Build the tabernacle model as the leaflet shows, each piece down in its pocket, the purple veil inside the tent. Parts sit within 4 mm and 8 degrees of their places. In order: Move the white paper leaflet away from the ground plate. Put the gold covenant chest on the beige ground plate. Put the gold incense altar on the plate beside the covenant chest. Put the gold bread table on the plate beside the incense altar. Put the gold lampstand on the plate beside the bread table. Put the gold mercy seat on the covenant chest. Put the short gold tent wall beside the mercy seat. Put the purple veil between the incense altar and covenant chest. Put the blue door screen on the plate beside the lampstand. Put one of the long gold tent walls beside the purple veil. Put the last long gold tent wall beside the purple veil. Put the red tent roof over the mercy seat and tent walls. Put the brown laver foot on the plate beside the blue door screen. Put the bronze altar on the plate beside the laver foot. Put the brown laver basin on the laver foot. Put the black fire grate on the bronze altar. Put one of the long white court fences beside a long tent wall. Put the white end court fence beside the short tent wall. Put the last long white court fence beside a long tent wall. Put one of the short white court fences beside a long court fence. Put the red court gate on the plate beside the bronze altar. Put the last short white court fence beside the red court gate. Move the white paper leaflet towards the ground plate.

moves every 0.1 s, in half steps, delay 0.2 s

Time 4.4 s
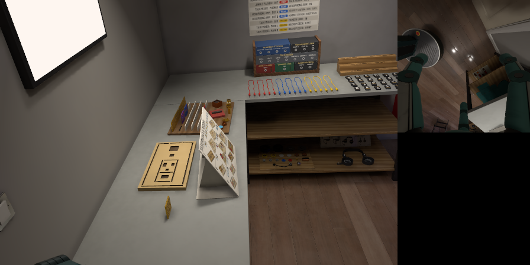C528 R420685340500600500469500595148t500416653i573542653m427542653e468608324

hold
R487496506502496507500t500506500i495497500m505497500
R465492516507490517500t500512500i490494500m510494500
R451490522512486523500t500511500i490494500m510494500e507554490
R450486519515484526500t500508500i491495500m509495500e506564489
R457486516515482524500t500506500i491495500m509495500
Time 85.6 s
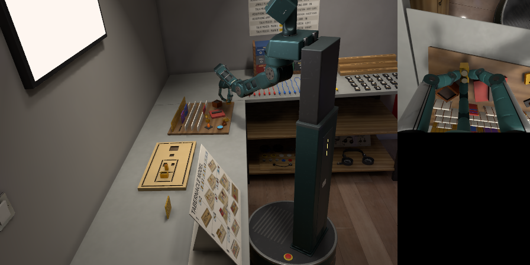C528 R518726769500600500454500411016t500485652i516509652m487508651e541681697

R448470422498480496500t501514493i484488490m513493493
R441478410498478496500t501514493i484488490m513493493
R441484408498478496500t501514493i484488490m513493493
R441490408498478496500t501514493i484488490m513493493
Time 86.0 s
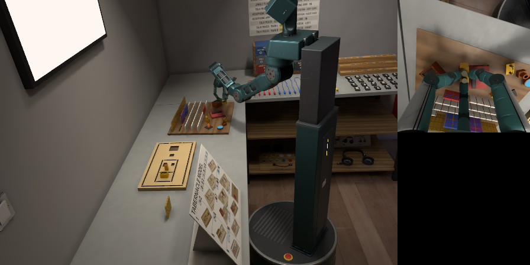C528 R509719756502600500464501407016t500485652i516509652m487508651e537686691

R441492410498478496500t501514493i484488490m513493493
R441494408498478496500t501514493i484488490m513493493
R441496408498478496500t501514493i484487490m513493493
R441496408498478496500t501514493i484487490m513494493
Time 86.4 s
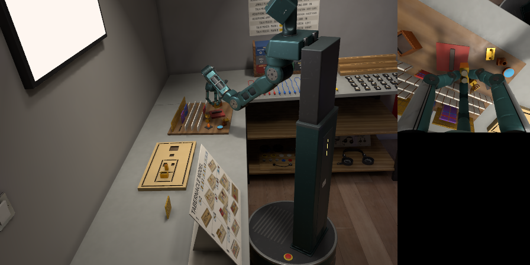C528 R496716736505600500481501402016t500485652i516509652m487508651e531692680

R441498408498478498500t501514493i484487490m513494493
R443498408500476498500t501514493i484487490m513494493
R443498408500476498500t501514493i484487490m512494493
R443500408498476498500i484487490m512494494
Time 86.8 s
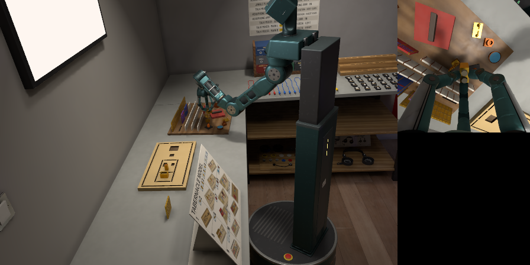C528 R483716716507600500497500400016t500485652i516509652m487508651e525694669

R443500408498476498500i484487490m512494494
R445500408498476498500i484487490m512494494
R445500408498476498500t501514493i484487489
R445502408498476500500t501514493i484487489
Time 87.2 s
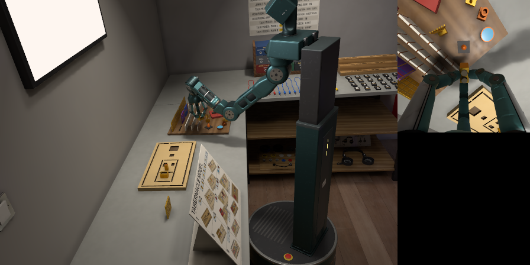C528 R471716696509600502516500401016t500485652i516509652m487508651e520695658

R442502406498476500500t501514493i485487490
R444502406498476500500t501514493i485487490
R446502406498476502500t501514493i485487490
R447504408500476502500t501514493i485487490
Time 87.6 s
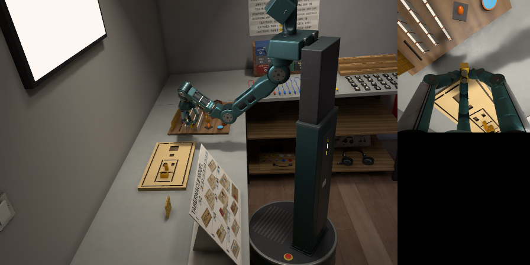C528 R459716676510600502533499406016t500485652i516509652m487508651e515694647

R446504406500476500500t501514493i485487490m512494494
R446504406498476502500t501514493i485487490m512494494
R448506405498478502500t501514493i485487490m512494494
R448508405498478502500t501514493i485487490m512494494
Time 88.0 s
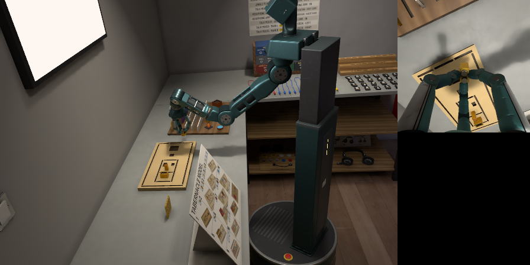C528 R447717655509600504550499413016t500485652i516509652m487508652e510690637

R450510405498476504500t501514493i485487490m512494494
R450512405498476504500t501514493i485487490m512494494
R452516405500476504500t501514493i485487490m512494494
R452522405499474506500t501514493i485486490m511494494
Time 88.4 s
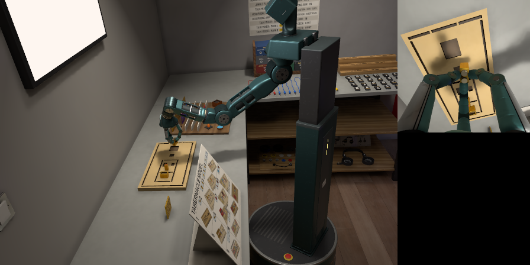C528 R436719635507600505564499424016t500485652i516509652m487508652e506684626

R457530410499476506500t501514493i485486490
R468534433499482506500t501514493i485486490
R479534458498488504500t501514493i485486490m511494494
R487526479498492502500t501514493i485486490m511494494
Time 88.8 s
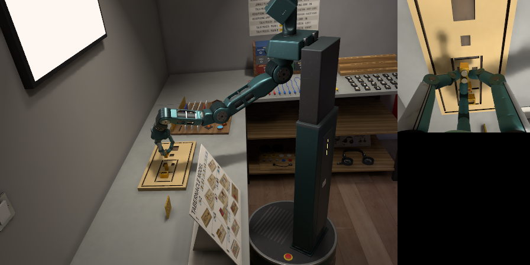C528 R426724615503600506577501436016t500485652i516509652m487508652e502676616

R495516495t501514493i485486490m511494494
R500510500500500502500t501514493i485486490m511494494
Rt501514493i485486490m511494494
R500502500t501514493i485486490m511494494
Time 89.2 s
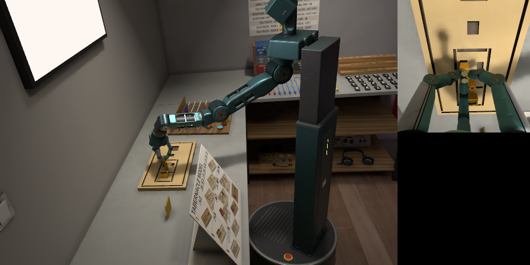C528 R424730611502600505580502440016t500485652i516509652m487508652e501672613

Rt501514493i485486490m511494494
Rt501514493i485486490m511495494
Rt501514493i485486490
Rt501514493i485486490
Rt501514493i485486490m511495495
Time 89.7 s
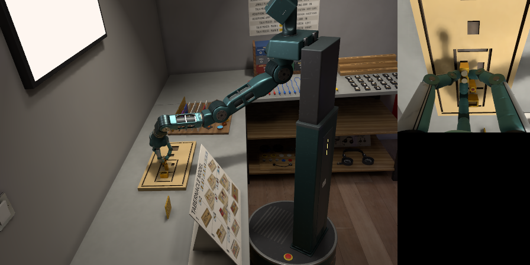C528 R424730611501600505580502440016t500485652i516509652m487508652e501673613

Rt501514493i485486490m511495495
Rt501514493i485486490m511495495
Rt501514493i485486490
Rt501514493i485486490
Rt501514493i485486490m511495494
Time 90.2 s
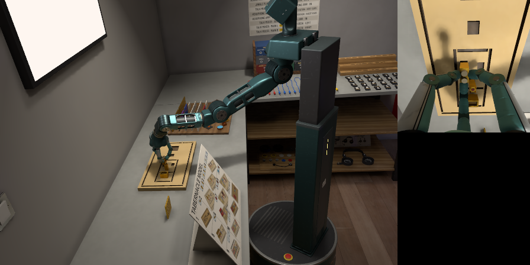C528 R424730611501600505580502440016t500485652i516509652m486508652e501673613

R500502502498500502500t501514493i485486490
R500506502495500505500t501514493i485486490m511495495
R500510502t501514493i485486490m510495495
R498510502t501514493i485486490m510495495
R498510502t501514493i485486490m510495495
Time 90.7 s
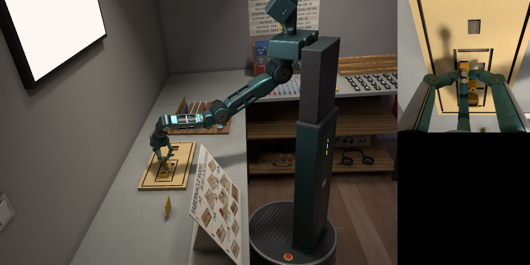C528 R424731611499600503580502440016t500485652i516509652m486508652e502675614

R500508500t501514493i485486490m510495495
R500508500t501514493i485486490m510495495
R500510500t501514493i485485490m510495495
R500510500t501514493i485485490m510495495
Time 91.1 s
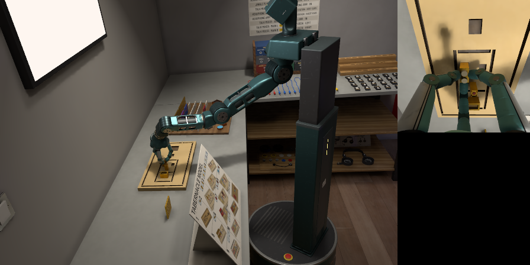C528 R424733611499600503580502440016t500485652i516509652m486508652e503675615

R500508500t501514493i485485490m510495495
R500504500t501514493i485485490m510495495
R500502500t501514493i485485490m510495495
Rt501514493i485485490m510495495
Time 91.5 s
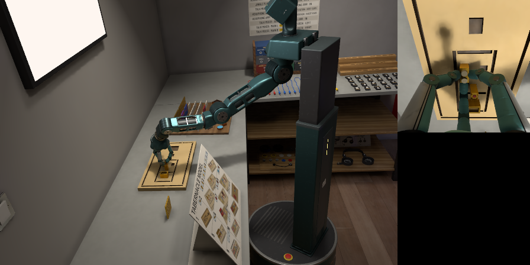C528 R424735611499600503580502440016t500485652i516509652m486508652e502675614

Rt501514493i486485490m510495495
Rt501510495i488490493m507496496
Rt500504499i496496498m503499499
Rt500499500i501500500m499500500
Rt500499500m499501500
Rt500498500i501501500m498501500
Rt500498500i501501500m498501500
Rt500494499i504502500m496503500
Ri504503499
Rt500496500i503502500
